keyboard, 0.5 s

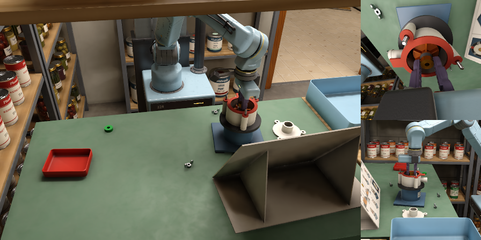R 199 571 851, -1 100 0, 17 0 -98, 23. Base. Camera 721, 0 61 79, 100 -1 0

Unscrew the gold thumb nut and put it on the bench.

> a7 r2 s7 i1 q55 x23
